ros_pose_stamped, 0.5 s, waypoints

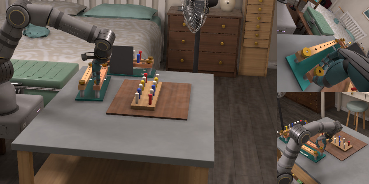R 432 94 83, 0 0 -100, -40 92 0, 28, tips 13 19 104, 18 59 106, 3 59 105. Base. Camera 834 -1588 662, -13 93 -34, 99 15 2
pose: {position: {x: 0.4318, y: 0.0942, z: 0.0826}, orientation: {x: -0.203, y: 0.979, z: 0.001, w: 0.001}}
gripper: {position: 0.0277}
thumb: {thumb_x: 0.0130, thumb_y: 0.0192, thumb_z: 0.1043}
index: {index_x: 0.0177, index_y: 0.0595, index_z: 0.1056}
middle: {middle_x: 0.0035, middle_y: 0.0594, middle_z: 0.1050}
base: {forward: 0.0000, left: 0.0000, turn_left: 0.000}

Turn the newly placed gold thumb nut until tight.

pose: {position: {x: 0.4316, y: 0.0934, z: 0.0826}, orientation: {x: -0.458, y: 0.889, z: 0.002, w: 0.000}}
thumb: {thumb_x: 0.0130, thumb_y: 0.0194, thumb_z: 0.1043}
index: {index_x: 0.0176, index_y: 0.0581, index_z: 0.1057}
middle: {middle_x: 0.0030, middle_y: 0.0590, middle_z: 0.1049}
base: {forward: -0.0001, left: 0.0000, turn_left: 0.000}
